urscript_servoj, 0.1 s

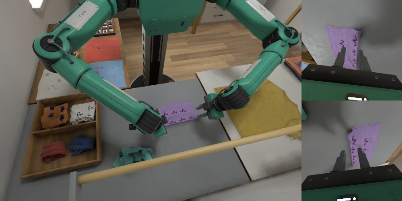R joints 86 38 -108 87 -64 64 -57, 592 -154 86, -23 38 -90, -97 -13 19, 31. L joints 76 28 -92 87 -81 74 -41, 573 54 84, -24 -29 -93, 97 -15 -20, 31. Torso joints 651. Base. Camera 826 -283 719, -50 15 -85, 24 97 3
servoj([1.5060, 0.6694, -1.8806, 1.5198, -1.1243, 1.1110, -0.9927]) # right
rq_move(183) # right
servoj([1.3246, 0.4914, -1.6049, 1.5241, -1.4119, 1.2909, -0.7234]) # left
rq_move(182) # left
set_torso([0.651])
set_base([0.000, 0.000, 0.0000])

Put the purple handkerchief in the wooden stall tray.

servoj([1.5162, 0.6870, -1.8705, 1.5628, -1.1636, 1.0893, -1.0601]) # right
servoj([1.3669, 0.4878, -1.6434, 1.6053, -1.4914, 1.2944, -0.7432]) # left
set_torso([0.650])
